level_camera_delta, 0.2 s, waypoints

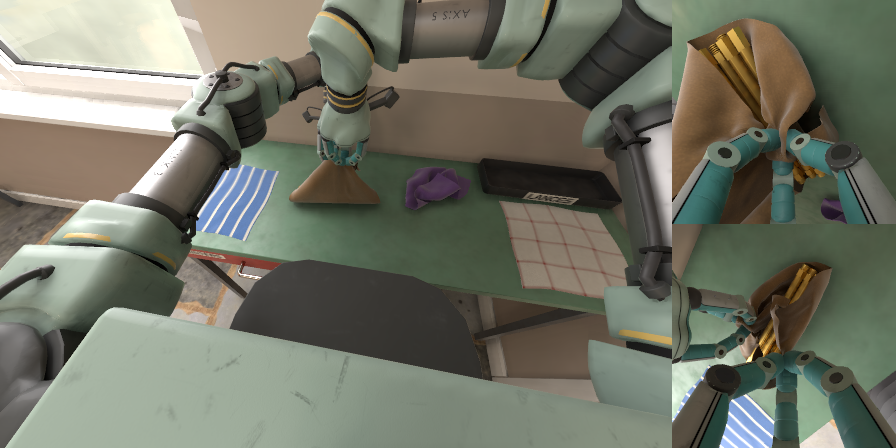R 19 326 391, 2 97 26, -5 26 -97, 0, tips 0 -7 147, 7 3 149, -2 4 148. L -4 423 476, -2 91 -41, 5 41 91, 0, tips 0 6 147, 7 -6 148, -7 -5 147. Base. Head 10 56. Camera 1248, 0 83 56, 100 0 0

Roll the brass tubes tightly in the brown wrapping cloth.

R500500500500500500552t500532476i459478459m537477460 L500500499500500500545t500469476i463523463m535521466
